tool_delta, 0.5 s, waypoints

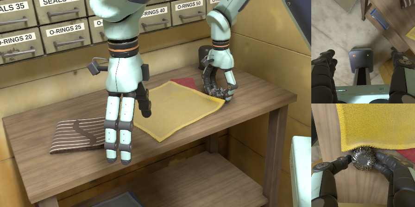R 198 579 1181, 0 100 1, -51 -1 86, 61, tips 0 -42 176, 15 43 178, -15 41 178. L -77 396 652, 0 100 0, 27 0 96, 152, tips 0 92 177, 15 -91 178, -15 -91 178. Camera 610, -3 46 89, 100 7 0

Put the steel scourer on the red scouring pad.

R495542474489496473483t500508499i500492499m500494500 L500500500
